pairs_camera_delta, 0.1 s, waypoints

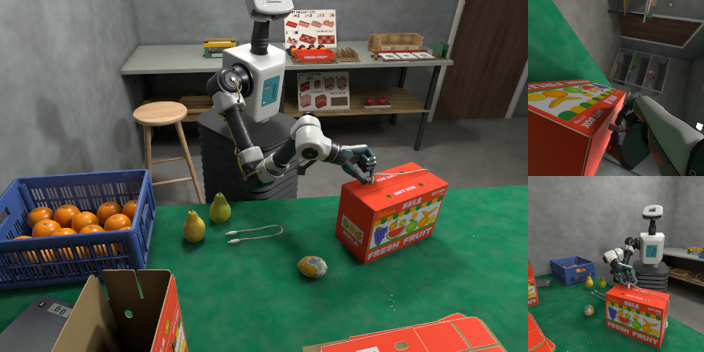R 311 12 1028, 72 68 -13, 54 -42 73, 4, tips 18 35 107, 19 62 109, 6 45 63, -10 43 56, -22 41 51. Base. Camera 781, 0 -84 -55

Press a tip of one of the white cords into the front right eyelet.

position x=-18 y=-10 z=+0 rotation rx=+0.1 ry=-0.1 rz=+0.1 grip=+11 thumb thumb_x=+0 thumb_y=-8 thumb_z=+0 index index_x=-1 index_y=+7 index_z=-1 middle middle_x=+0 middle_y=+0 middle_z=+6 ring ring_x=+0 ring_y=-2 ring_z=+5 little little_x=+1 little_y=-2 little_z=+5 | base forward=+0 left=+0 turn_left=+0.1
